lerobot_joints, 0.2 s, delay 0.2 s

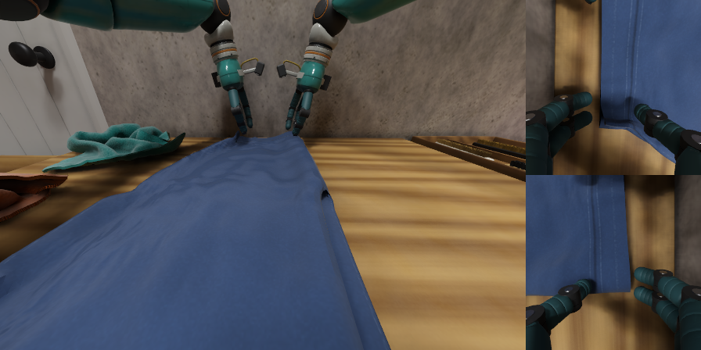R joints 117 41 -90 53 115 -74 34, 661 -85 849, 0 24 -97, 100 -1 0, 45, tips 0 -32 146, 12 30 146, -12 30 146. L joints 105 30 -53 47 82 -90 36, 663 48 854, 0 -23 -97, -100 1 0, 44, tips 0 31 146, 12 -30 147, -12 -30 147. Torso joints 384. Base. Head 0 26. Camera 187 0 938, 90 0 -44, 0 -100 0
{"right_j1.pos": 116.7, "right_j2.pos": 41.2, "right_j3.pos": -89.8, "right_j4.pos": 53.1, "right_j5.pos": 114.8, "right_j6.pos": -74.1, "right_j7.pos": 33.9, "right_grip.pos": 35, "right_thumb_x.pos": 0.0, "right_thumb_y.pos": -31.9, "right_thumb_z.pos": 145.5, "right_index_x.pos": 11.5, "right_index_y.pos": 30.1, "right_index_z.pos": 146.2, "right_middle_x.pos": -11.5, "right_middle_y.pos": 29.9, "right_middle_z.pos": 146.2, "left_j1.pos": 105.5, "left_j2.pos": 30.4, "left_j3.pos": -53.3, "left_j4.pos": 46.9, "left_j5.pos": 82.3, "left_j6.pos": -90.3, "left_j7.pos": 36.1, "left_grip.pos": 35, "left_thumb_x.pos": 0.0, "left_thumb_y.pos": 31.2, "left_thumb_z.pos": 145.8, "left_index_x.pos": 11.5, "left_index_y.pos": -30.5, "left_index_z.pos": 146.7, "left_middle_x.pos": -11.5, "left_middle_y.pos": -30.3, "left_middle_z.pos": 146.5, "t1.pos": 383.5, "forward.pos": 0.0, "left.pos": 0.0, "turn_left.pos": 0.0, "pan.pos": -0.1, "tilt.pos": 25.9}

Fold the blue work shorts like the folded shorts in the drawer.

{"right_j1.pos": 114.4, "right_j2.pos": 39.2, "right_j3.pos": -89.6, "right_j4.pos": 51.3, "right_j5.pos": 113.7, "right_j6.pos": -72.3, "right_j7.pos": 33.2, "right_grip.pos": 36, "right_thumb_x.pos": 0.0, "right_thumb_y.pos": -31.5, "right_thumb_z.pos": 144.8, "right_index_x.pos": 11.5, "right_index_y.pos": 30.4, "right_index_z.pos": 146.2, "right_middle_x.pos": -11.5, "right_middle_y.pos": 30.2, "right_middle_z.pos": 146.3, "left_j1.pos": 103.3, "left_j2.pos": 29.6, "left_j3.pos": -53.5, "left_j4.pos": 46.2, "left_j5.pos": 81.1, "left_j6.pos": -88.1, "left_j7.pos": 35.1, "left_grip.pos": 35, "left_thumb_x.pos": 0.0, "left_thumb_y.pos": 31.3, "left_thumb_z.pos": 145.8, "left_index_x.pos": 11.5, "left_index_y.pos": -30.6, "left_index_z.pos": 146.6, "left_middle_x.pos": -11.5, "left_middle_y.pos": -30.1, "left_middle_z.pos": 146.4, "t1.pos": 383.5, "forward.pos": 0.0, "left.pos": 0.0, "turn_left.pos": 0.0, "pan.pos": -0.2, "tilt.pos": 26.0}
